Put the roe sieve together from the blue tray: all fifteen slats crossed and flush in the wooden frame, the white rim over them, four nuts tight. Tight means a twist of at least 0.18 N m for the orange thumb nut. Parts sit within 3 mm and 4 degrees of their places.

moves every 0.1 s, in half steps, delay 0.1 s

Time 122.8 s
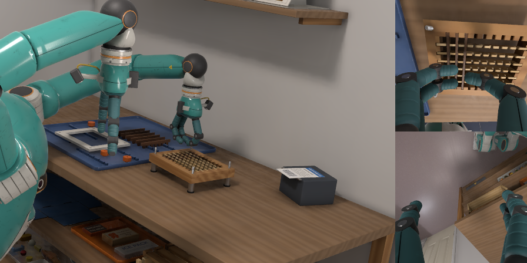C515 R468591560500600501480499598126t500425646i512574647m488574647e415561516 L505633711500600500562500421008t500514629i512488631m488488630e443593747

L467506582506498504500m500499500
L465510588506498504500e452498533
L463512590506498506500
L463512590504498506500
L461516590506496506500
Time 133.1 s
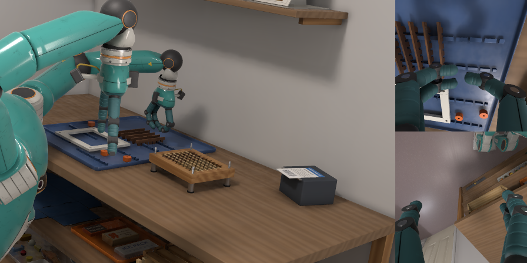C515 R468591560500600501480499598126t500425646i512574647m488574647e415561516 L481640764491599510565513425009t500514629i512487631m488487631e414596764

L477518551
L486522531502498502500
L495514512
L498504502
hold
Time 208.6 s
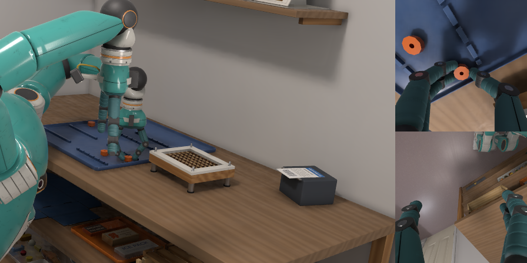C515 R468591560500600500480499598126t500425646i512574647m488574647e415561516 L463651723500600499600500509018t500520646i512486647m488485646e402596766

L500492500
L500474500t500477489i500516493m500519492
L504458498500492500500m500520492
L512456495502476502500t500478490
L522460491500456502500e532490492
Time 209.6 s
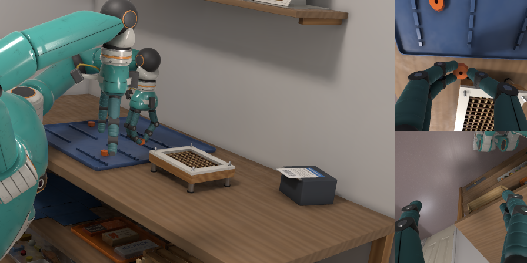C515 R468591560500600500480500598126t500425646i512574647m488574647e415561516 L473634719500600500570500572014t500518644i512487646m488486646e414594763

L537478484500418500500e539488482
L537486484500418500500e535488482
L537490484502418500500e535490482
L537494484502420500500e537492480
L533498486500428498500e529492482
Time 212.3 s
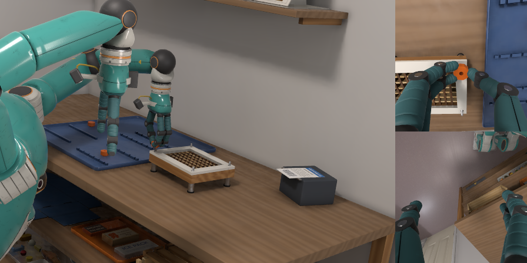C515 R468591560500600501480499598126t500425646i512574647m488574647e415561516 L484634710501600500445500583013t500518644i512488645m488487645e427591757

L502492502
L506484506
L512480507t500472486i500521490m500525488
L519484511t500478490i500517493m500520491
L521492513t500479491i500516493
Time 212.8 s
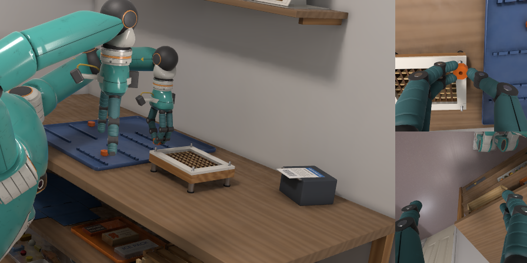C515 R468591560500600500480499598126t500425646i512574647m488574647e415561516 L485631711500600500445500583014t500518644i512487646m488486646e428590756

L513496509
hold
hold
L490504493500498500500
L479508485
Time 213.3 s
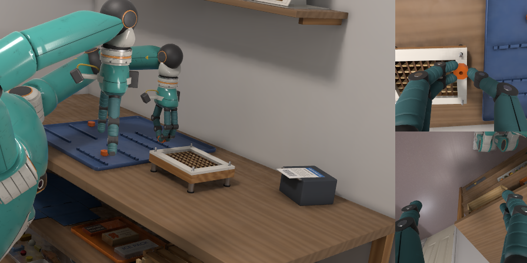C515 R468591560500600500480499598126t500425646i512574647m488574647e415561516 L488630713500600500445500583014t500518645i512487646m488486646e429590756

L479510485
L485512491
L494514496
L500516500
L500518500
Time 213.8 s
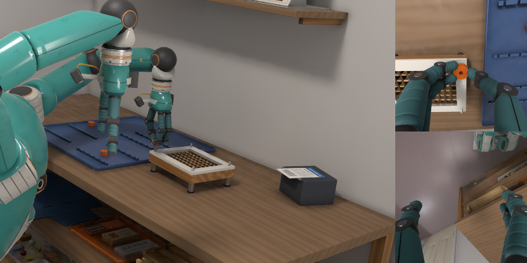C515 R468591560500600500480499598126t500425646i512574647m488574647e415561516 L484633710500600500444500583014t500518645i512487646m488486646e428591757

L500516500
Lt500475488i500518492m500522490
Lm500521490
L498502500m500522490
Lt500472486i500520491m500524488
L498502500500506500500t500469483i500523489m500526486
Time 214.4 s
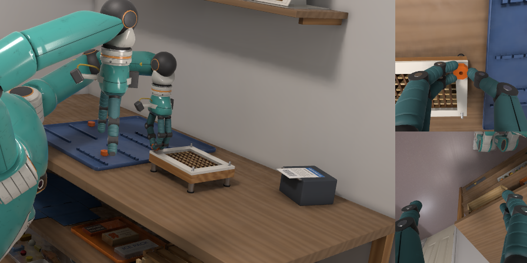C515 R468591560500600501480499598126t500425646i512574647m488574647e415561516 L484635710500600500444500583014t500518645i512487646m488486646e428592757

L500500500500546500500e500500500
L500500500500588500500
L500500500500606500500t500471485i500521490m500525488
L500500500500610500500t500477489i500517493m500520491e502504500
L500500500500610500500t500474487i500519492m500523489
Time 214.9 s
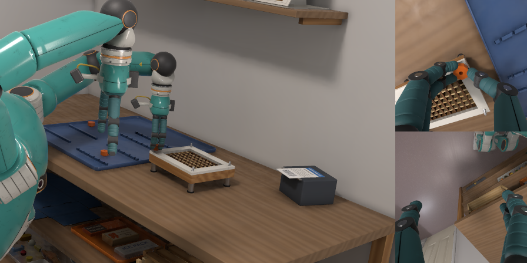C515 R468591560500600500480499598126t500425646i512574647m488574647e415561516 L484635710501600500494500600014t500518645i512487646m488487646e428593757

L502500500500610500500t500471484i500521490m500525487
L502500498500610500500t500469483i500523489m500526486
L502500498500608500500
L502500498500610500500m500526487e502502500
L500500498500610500500
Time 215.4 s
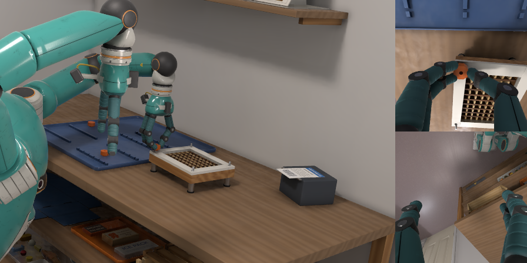C515 R468591560500600500480499598126t500425646i512574647m488574647e415561516 L484636710500600499583501556014t500518645i512487646m488487646e429595757

L500500496500610498500
L500500496500610498500
L500500496500610500500
L500500496500610500500e506504498
L500500496498610500500
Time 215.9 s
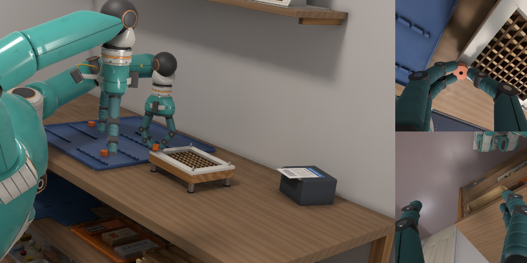C515 R468591560500600500480499598126t500425646i512574647m488574647e415561516 L484636710500600500590500456014t500518645i512487646m488487646e430597757

L498500498498610500500
L498500498500610500500
L498500498500610500500e502504500
L498500498498610500500
L498500500498610500500
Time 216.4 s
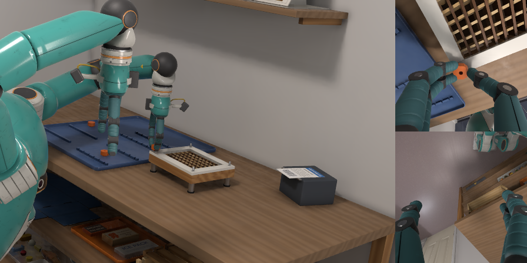C515 R468591560500600500480499598126t500425646i512574647m488574647e415561516 L484636709500600500508500400014t500518645i512487646m488487646e431599757

L498500500500610500500
L496500500500610500500e494496502
L496500500500610500500e494488500
L498500502500610500500
L498500502500612502500
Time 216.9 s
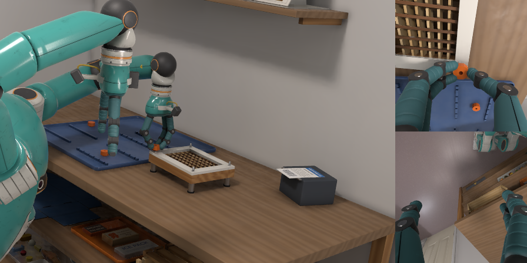C515 R468591560499600501480499598126t500425646i512574647m488574647e415561516 L484636709500600501419501442014t500518645i512487646m488487646e431599757

L498500502500610502500t500476489i500517493m500520491e500508502
L498500504498610500500t500492497i500506498m500507497
L498500504500602500500t500501500i500499500m500499500
L498500502500562500500t500502500i500498500m500498500
L498500500500512502500t500503500i500498500m500498500
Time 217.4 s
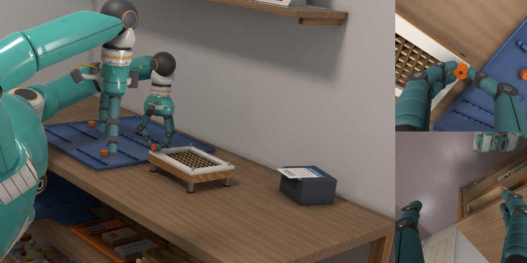C515 R468591560500600501480499598126t500425646i512574647m488574647e415561516 L484636709501600500408501539016t500519645i512485646m488485646e431602758

L498500500500454502500t500504500i500497500m500497500e496488500
L498500498500412500500t500504500i500493500m500493500
L500500498500394500500t500502500i500492500m500493500
L500502498500390500500
L502500498502390500500i500498500m500499500
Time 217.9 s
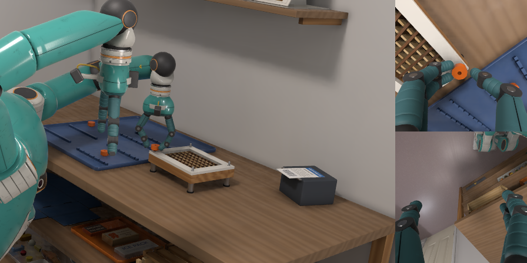C515 R468591560500600500480499598126t500425646i512574647m488574647e415561516 L483636709500600500400500494028t500524645i512479646m488478647e431600758

L502500498502390500500e498488498
L502500498500390500500i500501500
L502498498500390500500
L504500500500390500500
L504500500500390500500e496490500
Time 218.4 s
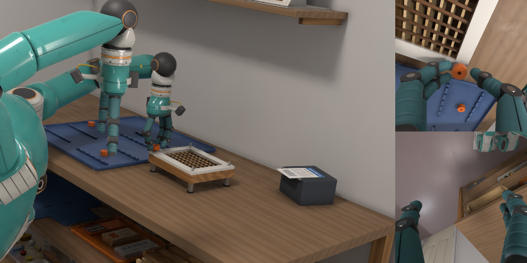C515 R468591560500600500480499598126t500425646i512574647m488574647e415561516 L484636709500600500454500411030t500524645i512477646m488477646e431598757

L502500502500392500500
L502500502502390500500t500501500
L502500502502390500500
L502500500500390500500e496486498
L502500502500390500500
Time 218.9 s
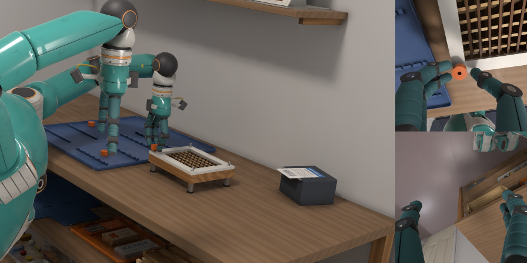C515 R468591560500600500480499598126t500425646i512574647m488574647e415561516 L484636709499600500553500415030t500524645i512477646m488477646e430596757

L500500504500392500500
L500500504500390500500
L500500502502390500500
L500500502502392500500
L498500502500390500500e492488500
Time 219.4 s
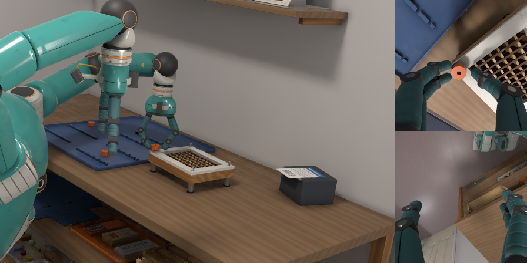C515 R468591560500600500480499598126t500425646i512574647m488574647e415561516 L485636710500600500600500503030t500524645i512477646m488477646e429594757

L496500502500390500500
L498500502500390500500
L498500500500392500500
L498500500500390500500t500497500i500504500m500504500e492488500
L496500500500390500500t500496500i500505500m500505500
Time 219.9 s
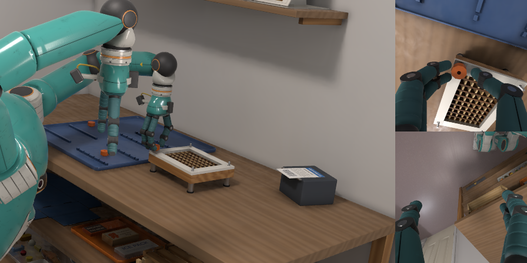C515 R468591560500600500480499598126t500425646i512574647m488574647e415561516 L484636710500600500549500587030t500524645i512477646m488477646e428592757

L496498500500398500500
L498500500500438500500t500496500i500505500m500505500
Lt500496500i500505500m500502500
Li500499500m500500499
Lt500501500i500501499m500502499
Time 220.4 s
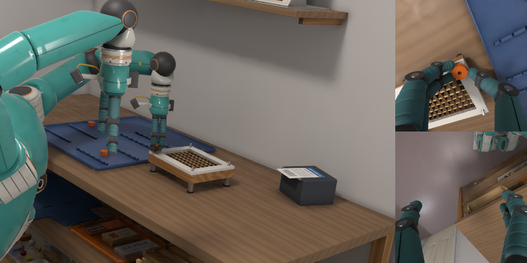C515 R468591560500600500480499598126t500425646i512574647m488574647e415561516 L483636710501600500482500598020t500519645i512482647m488481647e426590757

Lt500489496i500510497m500511497
Lt500477489i500520492m500521492
L502500502500508500500t500470483i500526488m500527488
L502500502500544500500i500524489
L502498500500582500500t500475488i500520492m500522491
L504498500500600500500t500480491i500516494m500519493
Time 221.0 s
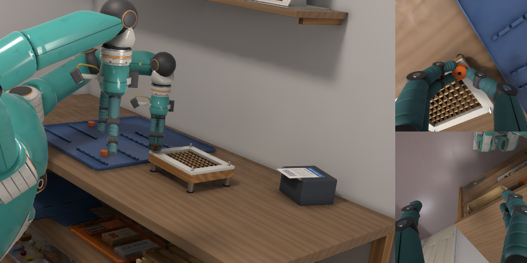C515 R468591560500600500480499598126t500425646i512574647m488574647e415561516 L484636710500600500505500600015t500516644i512485646m488483646e427591757

L504498500500602500500e504500498
L504500498500602500500t500477488i500519492m500521491
L504500498500602500500t500473486i500522490m500523490
L502500498500604500500t500471483i500524488m500525488
L502500498500602500500t500471484
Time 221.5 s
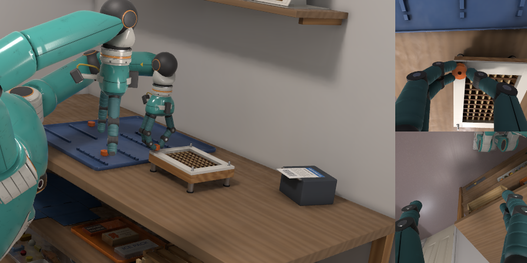C515 R468591560500600500480499598126t500425646i512574647m488574647e415561516 L484636710500600499585501552015t500516644i512485646m488483646e428593757

L502500496500602498500
L502498496500604498500i500524489e506504498
L502498496500604500500
L502498496500602500500
L500500496500602500500e502502500
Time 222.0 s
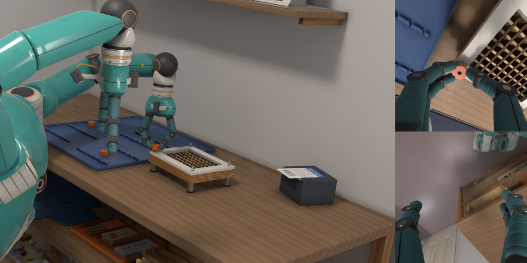C515 R468591560500600500480499598126t500425646i512574647m488574647e415561516 L485636709499600500591501459014t500516644i512485646m488484646e430595757

L500500496500604500500
L498498498498604500500t500474486i500522490m500523490
L498498498498604500500t500479490i500518492m500519492
L498498498500602500500t500480491i500517493m500518493
L498500498500602500500e500500500
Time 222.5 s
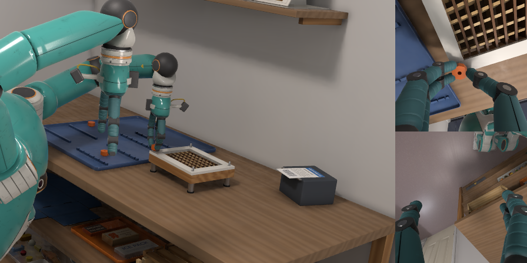C515 R468591560500600500480499598126t500425646i512574647m488574647e415561516 L484636709499600500517500402015t500516644i512485646m488484646e431597757

L498500498498602500500
L498498500498602500500t500477488i500519491m500521491
L496500500498604500500t500474486i500522490m500523489
L496500500500602500500t500477488i500519492m500521491
L498498502500602500500t500474486i500522490m500523490
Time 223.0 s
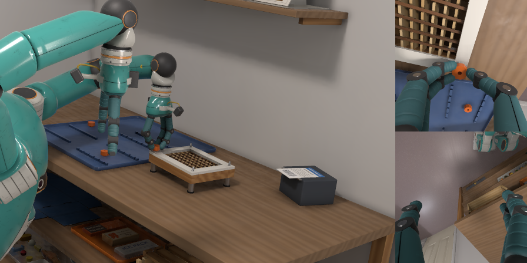C515 R468591560500600500480499598126t500425646i512574647m488574647e415561516 L484636709500600500429500430015t500516644i512485646m488484646e431599757

L498500502500604500500t500471484i500524489m500525488e498504502
L498500502500602500500t500474486i500521490m500523490
L498498502500602500500t500482492i500515494m500516494
L498498502500602502500t500494497i500505498m500506498
L498500504500596502500t500501500i500499500m500499500
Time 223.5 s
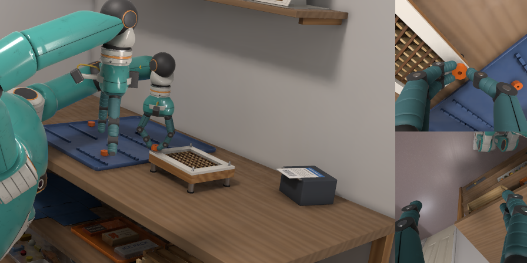C515 R468591560500600500480499598126t500425646i512574647m488574647e415561516 L483636709501600500402500519015t500516644i512485646m488484646e431601758

L498500502500560500500t500502500i500498500m500498500
L498500500500510500500t500503500i500498500m500497500e498496500
L500500500500456500500t500504500i500498500m500497500e496490500
L500500498500412500500t500502500
L500500498500394500500t500501500i500498499
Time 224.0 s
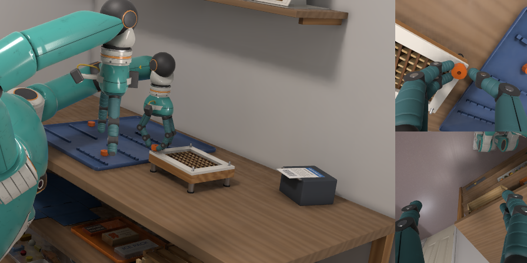C515 R468591560500600500480499598126t500425646i512574647m488574647e415561516 L483636709500600500405500531024t500521644i512480646m488479647e431601758

L502500498500392500500
L502500498500392500500t500501500i500498500m500499500e498486498
L502500498500392500500
L502500498500392500500t500502501
L502500498500390500500t500502501m500499500
